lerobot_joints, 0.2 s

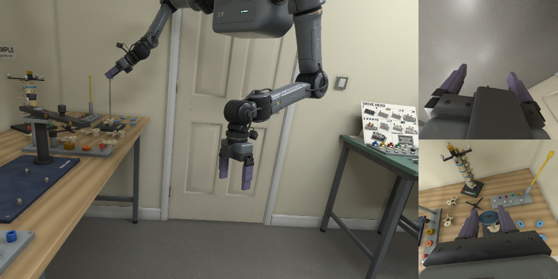R joints 23 99 -80 120 13 -46 -69, 369 -580 1108, 62 -44 -65, -57 -82 0, 43. L joints -26 7 0 106 -1 -80 1, 273 301 884, 0 11 -99, -5 -99 -11, 94. Torso joints 658. Base. Camera 789 771 1213, -62 -73 -29, -78 62 11
{"right_j1.pos": 23.4, "right_j2.pos": 99.3, "right_j3.pos": -79.9, "right_j4.pos": 119.5, "right_j5.pos": 12.8, "right_j6.pos": -46.3, "right_j7.pos": -69.0, "right_grip.pos": 46, "left_j1.pos": -25.8, "left_j2.pos": 6.9, "left_j3.pos": 0.4, "left_j4.pos": 105.9, "left_j5.pos": -1.4, "left_j6.pos": -80.1, "left_j7.pos": 1.1, "left_grip.pos": 100, "t1.pos": 658.5, "forward.pos": 0.0, "left.pos": 0.0, "turn_left.pos": 0.0}

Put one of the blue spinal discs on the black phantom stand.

{"right_j1.pos": 22.5, "right_j2.pos": 97.4, "right_j3.pos": -80.5, "right_j4.pos": 117.8, "right_j5.pos": 14.9, "right_j6.pos": -46.2, "right_j7.pos": -70.3, "right_grip.pos": 35, "left_j1.pos": -25.8, "left_j2.pos": 6.8, "left_j3.pos": 0.4, "left_j4.pos": 105.9, "left_j5.pos": -1.4, "left_j6.pos": -80.1, "left_j7.pos": 1.1, "left_grip.pos": 100, "t1.pos": 658.5, "forward.pos": 0.0, "left.pos": -0.1, "turn_left.pos": 0.0}
